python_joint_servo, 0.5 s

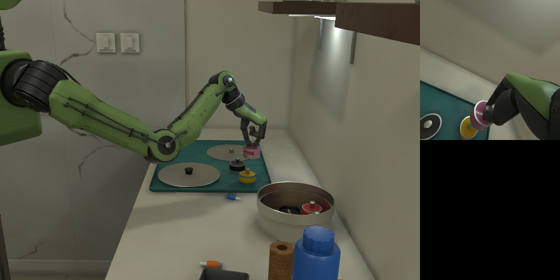R joints 46 31 79 -99 46, 617 -460 151, 7 6 -100, 47 -88 -2, 2, tips 15 33 125, 16 57 126, 7 44 68, -10 41 60. Torso joints 690. Base. Camera -535 -1104 585, 78 55 -31, 58 -81 1
arm.servo_j([0.795, 0.540, 1.386, -1.728, 0.805])
arm.gripper.move(0.002)
arm.move_thumb(0.015, 0.033, 0.125)
arm.move_index(0.016, 0.057, 0.126)
arm.move_middle(0.007, 0.044, 0.068)
arm.move_ring(-0.010, 0.041, 0.060)
torso.move(0.690)
base.move(0.000, 0.000, 0.000)

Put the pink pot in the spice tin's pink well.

arm.servo_j([0.792, 0.545, 1.392, -1.731, 0.805])
arm.gripper.move(0.000)
arm.move_thumb(0.015, 0.040, 0.123)
arm.move_index(0.017, 0.050, 0.124)
arm.move_ring(-0.010, 0.041, 0.061)
base.move(0.000, 0.000, -0.069)
